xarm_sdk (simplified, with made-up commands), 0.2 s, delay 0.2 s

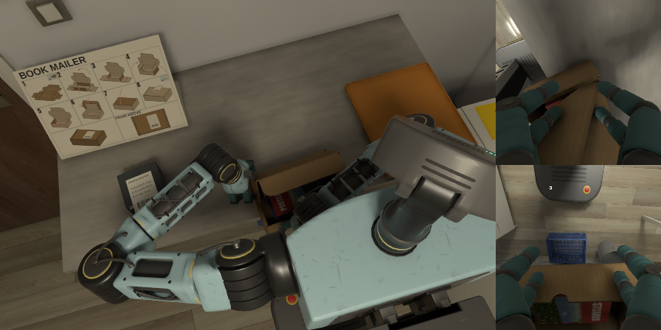R 217 69 930, 14 0 -99, -5 100 0, 92, tips 18 -54 132, 19 54 131, -19 54 132, -19 -54 131. L 359 187 998, 11 -24 -97, 93 -31 18, 44, tips 18 30 131, 19 -30 131, -19 -30 132, -19 30 132. Base. Camera -66 210 1977, 44 -4 -90, -26 -96 -9
right.set_servo_cartesian([217.1, 68.8, 930.3, -179.8, 7.9, -177.0])
right.set_gripper_position(698)
right.move_thumb(18.3, -53.8, 131.5)
right.move_index(18.6, 54.2, 131.4)
right.move_middle(-18.6, 54.2, 131.5)
right.move_ring(-18.6, -53.9, 131.3)
left.set_servo_cartesian([359.0, 186.9, 997.9, 169.5, 11.0, 69.8])
left.set_gripper_position(337)
left.move_thumb(18.5, 30.1, 130.9)
left.move_index(18.6, -30.4, 130.6)
left.move_middle(-18.6, -30.1, 131.8)
left.move_ring(-18.6, 29.6, 131.5)
base.move(0.0, 0.0, 0.0)

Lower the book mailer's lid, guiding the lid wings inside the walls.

right.set_servo_cartesian([244.6, 68.8, 930.8, -179.9, 8.0, -175.9])
right.set_gripper_position(701)
right.move_thumb(18.4, -53.9, 131.5)
right.move_index(18.6, 54.5, 131.3)
right.move_middle(-18.6, 53.8, 131.0)
right.move_ring(-18.6, -53.5, 131.2)
left.set_servo_cartesian([378.6, 187.9, 996.1, 169.8, 11.0, 69.1])
left.move_thumb(18.5, 30.5, 130.9)
left.move_index(18.6, -30.6, 130.7)
left.move_middle(-18.6, -30.1, 130.8)
left.move_ring(-18.6, 24.6, 130.5)
